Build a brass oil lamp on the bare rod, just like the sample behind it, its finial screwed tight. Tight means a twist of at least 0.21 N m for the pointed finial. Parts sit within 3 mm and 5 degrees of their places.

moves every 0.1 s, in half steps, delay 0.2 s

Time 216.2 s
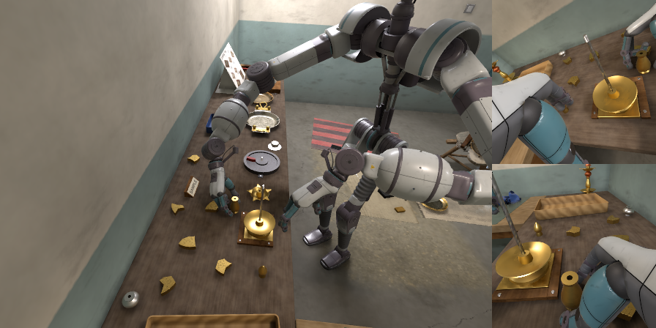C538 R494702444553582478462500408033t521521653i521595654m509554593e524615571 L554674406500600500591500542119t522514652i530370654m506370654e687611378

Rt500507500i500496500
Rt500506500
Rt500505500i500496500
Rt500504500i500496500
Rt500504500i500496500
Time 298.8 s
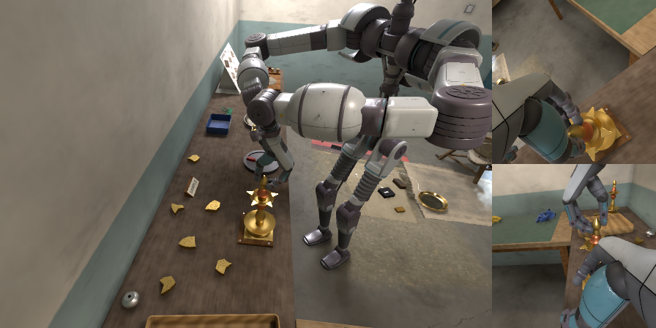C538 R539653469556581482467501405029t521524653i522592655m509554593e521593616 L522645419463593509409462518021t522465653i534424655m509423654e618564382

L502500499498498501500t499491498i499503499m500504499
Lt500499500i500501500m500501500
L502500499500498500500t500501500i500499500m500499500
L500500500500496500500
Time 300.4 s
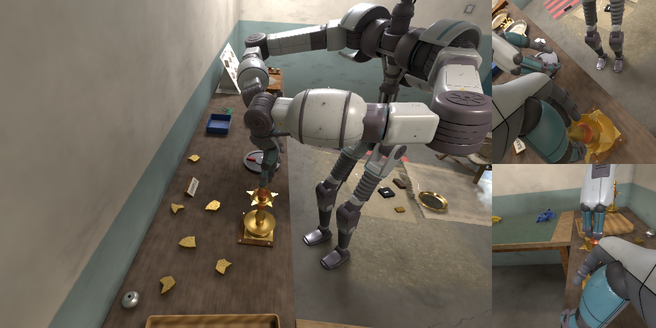C538 R539653469556581482468501405029t521524653i522592655m509554593e521593616 L522645421497592462492462408036t522470653i533414655m509414655e620567382

L490500498501396502500e526492486
L491500495501398502500e527488487
L492500493501402502500e525486488
L494498492501404502500e524484489
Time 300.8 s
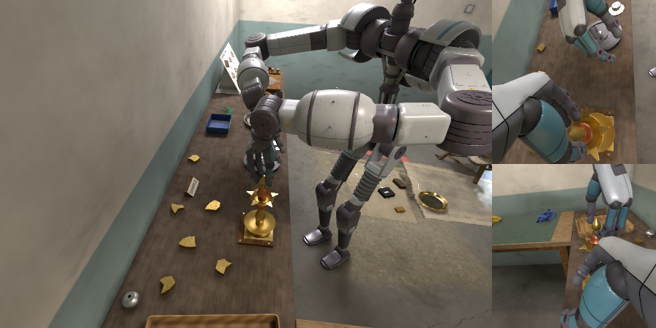C538 R539653469556581482467501405029t521524653i522592655m509554593e521593616 L521646421526592471559461429035t522470653i533414655m509414655e624565379

L496502491501404502500e520486491
L495498489499404503500e518484492
L498500490499404503500e513486494
L500502491498406501500e511510495
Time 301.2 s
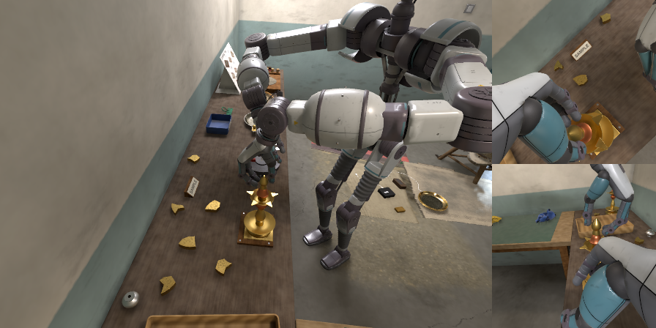C538 R539653469556581481468501405029t521524653i522592655m509554593e521592616 L520645420538592495591462487035t522470653i533414655m509414655e628562378

L502500490498406501500e511534495
L504500489500402500500
L506502489500398500500
L506498493500396500500
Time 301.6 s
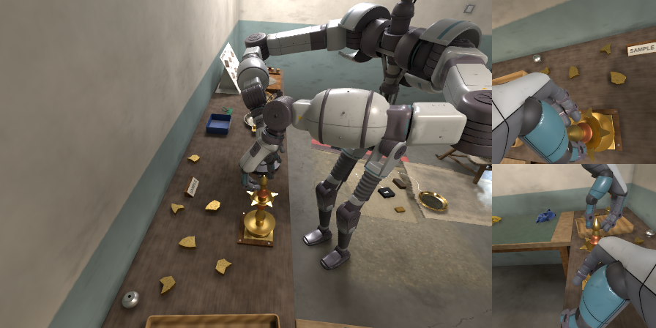C538 R539654469556581482467501405029t521524653i522592655m509554593e521593616 L521646419532592521577462551035t522470653i533414655m509414655e630566377

L509500496499394498500e484500508
L509502496498392496500e478500510
L510500498498392496500e475504512
L511502499499392498500t500499500i500502500m500502500e473510513
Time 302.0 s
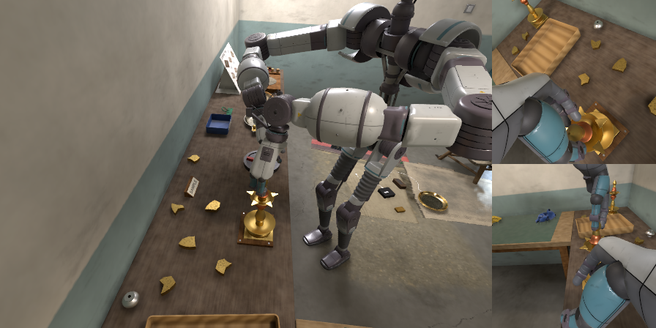C538 R539653469556581482468501405029t521524653i522592655m509554593e521593616 L521645419506592538518462591035t522470653i533414655m509414655e628567378

L510502502499392498500t500495500i500505500m500505500e474512514
L511500504501394497500i500505500m500505500e474514514
L507500506500428496500t500496500i500505500m500506500
Lt500502500i500505500m500506500
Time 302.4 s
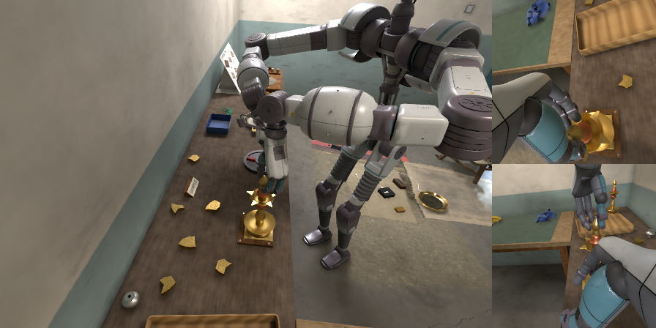C538 R539653469556581481468501405029t521524653i522592655m509554593e521592616 L522645419477592531446461575028t522467653i533418655m509418655e623569380

Li500505500m500506500
L499500498500502500500t500501500i500506500m500501500
L500500500500504500500t500499500i500501500m500502499
L498500501500506500500t501489498i499504499m499505498
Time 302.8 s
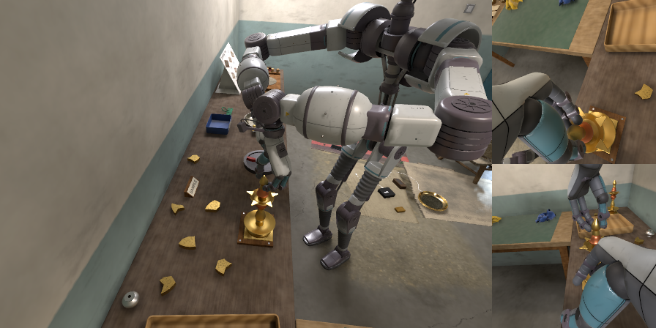C538 R539653469556581482468501405029t521524653i522592655m509554593e521593616 L522645418475593528437463568025t521468653i534424655m509423655e622570381

L498500501t502480495i499508497m499510496
Lt502479494i499510496m499511495
Lt502479494i499511496m500512495
Li498510497
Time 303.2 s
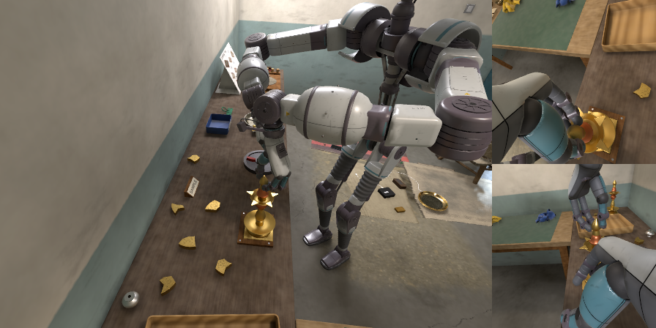C538 R539653469556581482467501405029t521524653i522592655m509554593e521593616 L522645419476593528439463570020t521465653i534425654m509424654e622570381

hold
Lm499511496
hold
L497500499
hold
Lt502478494
Lt502475493i498512496m499513495
Lt503472491i498513495m499514494
L497502499500516500500t503471490i498514495m499515493
L494502496500560500500
L489502496501596502500e521486488
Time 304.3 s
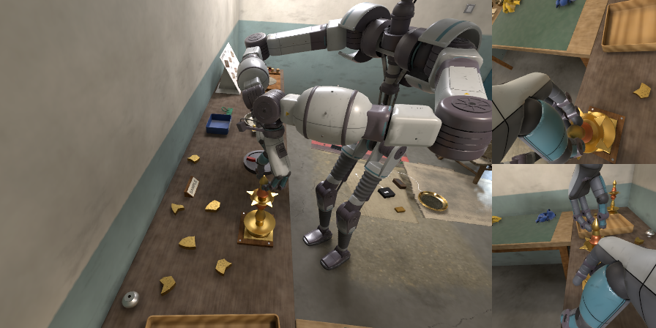C538 R539653469556581482468501405029t521524653i522592655m509554593e521593616 L522645419476593529440463571020t521465653i534425654m508424655e622570381

L488500497501610502500e525482486
L488500499501612502500e525488488
L488500503501610502500e524492489
L489500505501606502500e522496490
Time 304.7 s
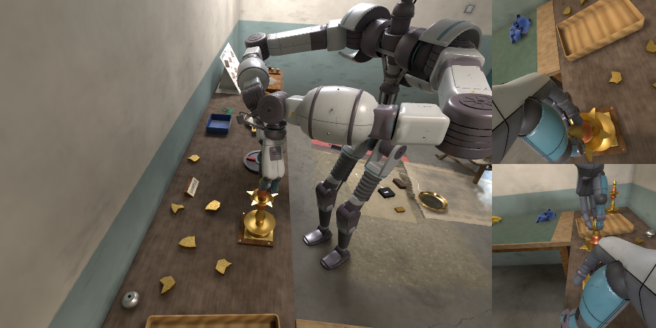C538 R539653469556581482468501405029t521524653i522592655m509554593e521593616 L521645419501593537500463593019t521465653i534426654m508424654e626567379

L492500506501602502500e518498492
L493500508501602502500e515500493
L493500508501600502500e509502496
L495500509503598501500e505504497
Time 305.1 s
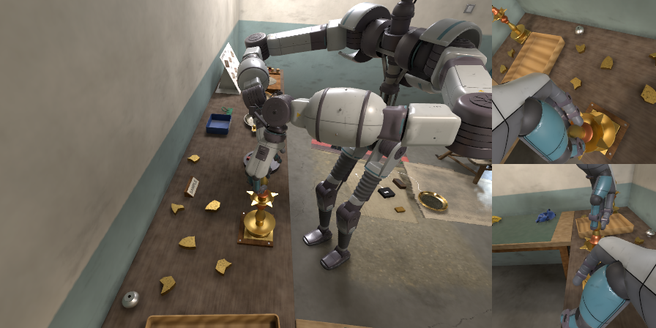C538 R539653469556581482468501405029t521524653i522592655m509554593e521593616 L521645419528593526566462565019t521465653i534426654m508424654e629566377

L498500510503596501500e502506499
L498500510503596501500e496508502
L500500509500588500500e493508503
L501500506500572500500e491508504
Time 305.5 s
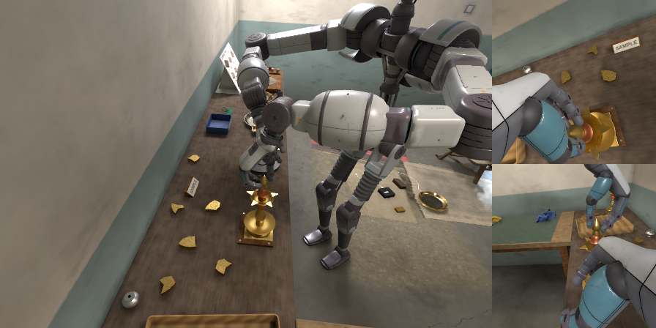C538 R539653469556581482468501405029t521524653i522592655m509554593e521593616 L520646420538593501593462503019t521465653i534426654m508424654e629567377

L501500506502560499500
L501500506502556499500
L503500505502556499500
L503500505499556498500e486502509
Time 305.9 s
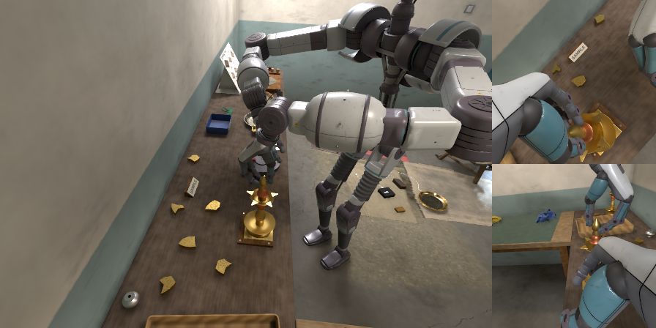C538 R539653469556581482468501405029t521524653i522592655m509554593e521593616 L521646420533593482582463456019t522465653i534426654m508425654e628569378

L503500505499556498500
L504500505499556498500
L504502505501554497500
L506500504499554498500t500471490m500513494e485502507
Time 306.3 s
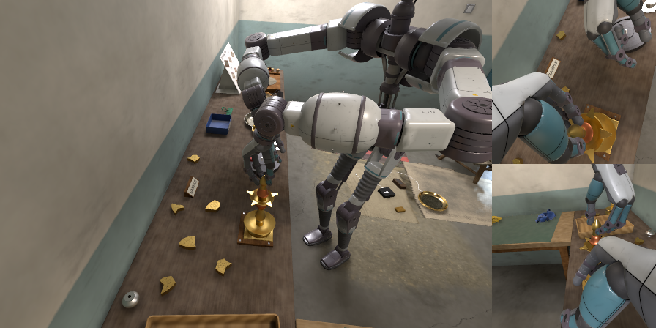C538 R539653469556581482468501405029t521524653i522592655m509554593e521592616 L521646421522593470556463426019t523465653i534426654m508425654e625570379

L505500502500556500500
L505502502499556498500
L505500502499550498500e485500507
L504502500499534498500
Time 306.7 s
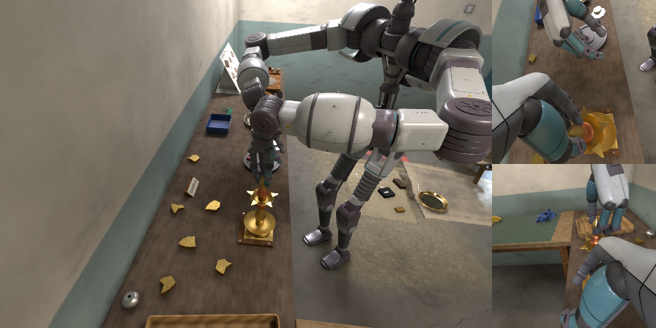C538 R539653469556581482468501405029t521524653i522592655m509554593e521593616 L521646421508593464522463410019t523465653i534425654m509425654e623572380

L503502501499524498500
L500500500500498500500
Lt497471490
hold
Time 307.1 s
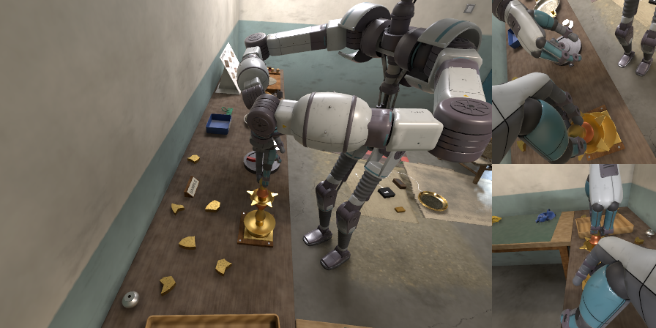C538 R539653469556581482467501405029t521524653i522592655m509554593e521593616 L521646421500593463501463407019t524465653i534425654m509426654e622572381

hold
hold
L503502501499512498500
L504502500499524498500
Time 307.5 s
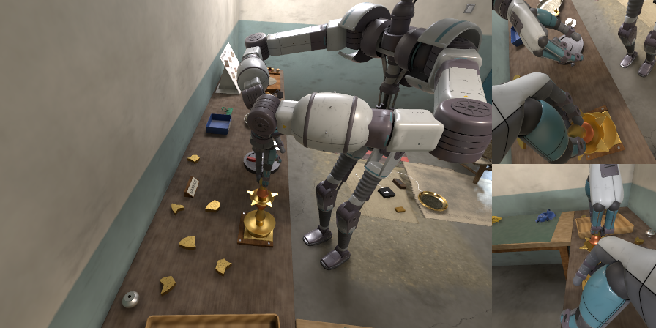C538 R539653469556581482468501405029t521524653i522592655m509554593e521593616 L521646421502593463506463407019t523465653i534425654m509425654e622572381

L504502500499528498500
L504502500499526498500
L503502501499516498500
L503502501
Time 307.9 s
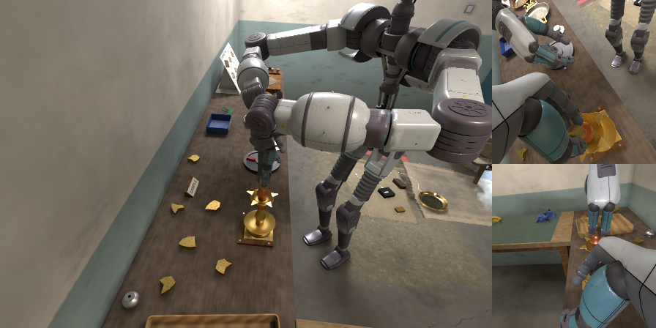C538 R539653469556581482468501405029t521524653i522592655m509554593e521593616 L522646421495593463489463408019t523465653i534425654m509425654e621572381

L503502501500502500500
Lt496471490m500512495
L500500500500500500500
hold
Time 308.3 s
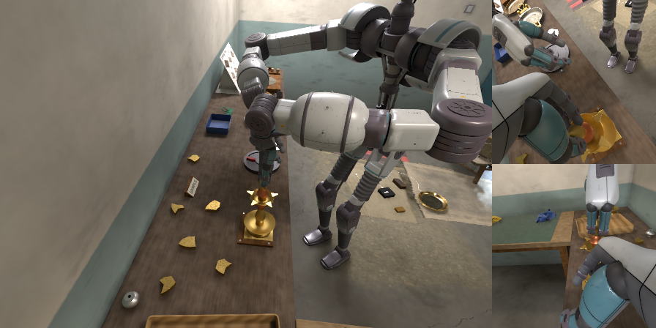C538 R539653469556581482468501405029t521524653i522592655m509554593e521593616 L522646421495593463487463408019t523465653i534425654m509426654e621572382

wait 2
Lt497476493i497512496m499510496
Lt498490497i499505498m500504498
L503502501499504498500t500501500i501500500m501500500
Li500499500m500499500
Li500499500m500499500
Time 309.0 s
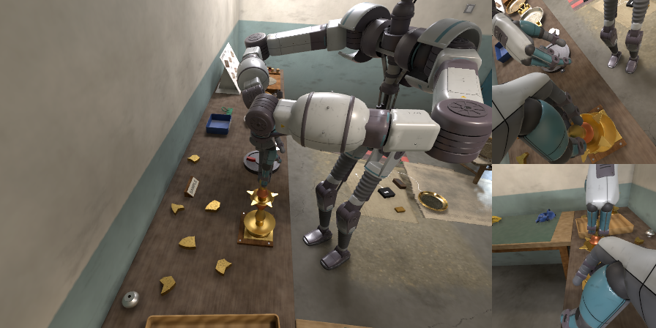C538 R539653469556581482468501405029t521524653i522592655m509554593e521593616 L522646421495593463488463408020t524466653i534425654m509425655e621572382

Lt499499500i500499500m500499500
Lt499501500i500498500m500497500
Lt499504500i500493500m500492500
Lt498508499i500489500m500486499
